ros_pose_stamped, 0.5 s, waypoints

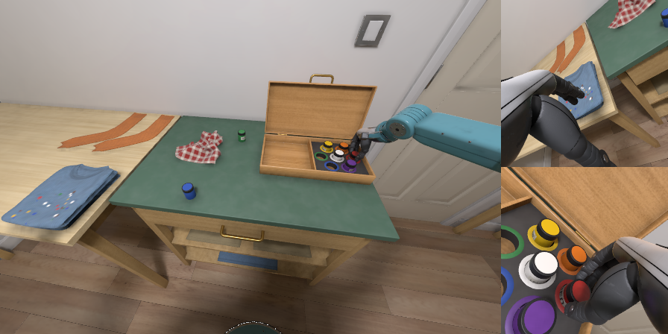R 626 -468 56, 0 0 -100, 97 -26 0, 34, tips 15 22 125, 22 70 126, 4 70 125. L 312 474 200, 0 0 -100, -100 0 0, 96, tips 15 12 123, 21 -106 124, 4 -106 125. Base. Head -7 45. Camera 190 -10 469, 71 -9 -70, -12 -99 0
right_pose: {position: {x: 0.6261, y: -0.4676, z: 0.0562}, orientation: {x: 0.793, y: 0.609, z: 0.001, w: 0.001}}
right_gripper: {position: 0.0337}
right_thumb: {thumb_x: 0.0146, thumb_y: 0.0216, thumb_z: 0.1247}
right_index: {index_x: 0.0217, index_y: 0.0700, index_z: 0.1259}
right_middle: {middle_x: 0.0035, middle_y: 0.0704, middle_z: 0.1254}
left_pose: {position: {x: 0.3118, y: 0.4740, z: 0.1997}, orientation: {x: 0.707, y: -0.707, z: 0.000, w: 0.000}}
left_gripper: {position: 0.0960}
left_thumb: {thumb_x: 0.0152, thumb_y: 0.0120, thumb_z: 0.1231}
left_index: {index_x: 0.0212, index_y: -0.1056, index_z: 0.1242}
left_middle: {middle_x: 0.0041, middle_y: -0.1062, middle_z: 0.1253}
base: {forward: 0.0000, left: 0.0000, turn_left: 0.000}
head: {pan: -0.122, tilt: 0.781}

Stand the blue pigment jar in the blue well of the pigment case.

right_pose: {position: {x: 0.6262, y: -0.4676, z: 0.0562}, orientation: {x: 0.793, y: 0.609, z: 0.001, w: 0.002}}
right_gripper: {position: 0.0448}
right_thumb: {thumb_x: 0.0146, thumb_y: 0.0171, thumb_z: 0.1247}
right_index: {index_x: 0.0216, index_y: 0.0767, index_z: 0.1259}
right_middle: {middle_x: 0.0036, middle_y: 0.0769, middle_z: 0.1254}
left_pose: {position: {x: 0.3118, y: 0.4740, z: 0.1998}, orientation: {x: 0.707, y: -0.707, z: 0.000, w: 0.000}}
base: {forward: 0.0001, left: 0.0000, turn_left: 0.000}
head: {pan: -0.119, tilt: 0.780}
